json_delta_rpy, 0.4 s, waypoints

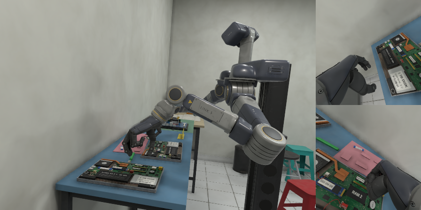R 496 -120 49, 0 11 -99, 100 7 1, 0, tips 23 45 81, 17 49 125, 6 43 75, -10 40 67, -22 39 61. L 434 427 152, 0 0 -100, -98 -20 0, 52, tips 15 -13 124, 24 -80 125, 7 -80 125, -10 -40 66, -22 -39 60. Base. Camera 259 1136 404, 17 -98 -11, -98 -18 7

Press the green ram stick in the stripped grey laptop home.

{"right": {"position": {"x": -1.9, "y": -1.0, "z": 15.5}, "rotation": {"roll": 1.4, "pitch": -4.9, "yaw": 25.8}, "thumb": {"thumb_x": -1.2, "thumb_y": -0.9, "thumb_z": -0.4}, "index": {"index_x": 0.0, "index_y": -0.1, "index_z": -0.1}, "middle": {"middle_x": 0.0, "middle_y": -0.1, "middle_z": -0.4}, "ring": {"ring_x": 0.0, "ring_y": 0.0, "ring_z": -0.4}, "little": {"little_x": 0.3, "little_y": 0.4, "little_z": -1.7}}, "left": {"position": {"x": -0.3, "y": -0.3, "z": 0.2}, "rotation": {"roll": 0.1, "pitch": 0.0, "yaw": 0.0}, "thumb": {"thumb_x": 0.0, "thumb_y": 0.6, "thumb_z": 0.0}, "ring": {"ring_x": -0.1, "ring_y": 0.1, "ring_z": 0.0}, "little": {"little_x": 0.2, "little_y": -0.5, "little_z": 0.1}}, "base": {"forward": 0.1, "left": -0.1, "turn_left": 0.0}}
